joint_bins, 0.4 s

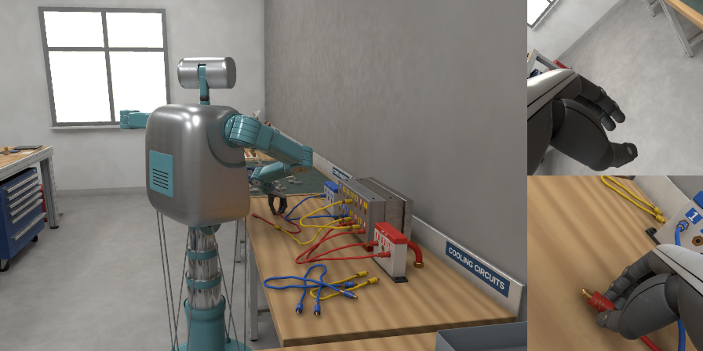R joints 70 5 -112 90 26 -79 121, 433 26 15, 4 9 -99, 97 -23 2, 10, tips 15 35 124, 21 60 125, 5 58 124. L joints 95 109 -96 141 50 -95 101, 274 505 238, 0 0 -100, -34 -94 0, 28, tips 15 -25 124, 21 -68 125, 4 -69 125. Torso joints 401. Base. Camera -826 -1318 622, 64 73 -23, 75 -66 -1

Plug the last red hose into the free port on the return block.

143 135 140 153 141 110 123 0 128 128 128 128 128 128 128 128 128 128 129 128 128 128 128 128 75 128 128 128 128 128 128 128 128 128 128 128 128 128
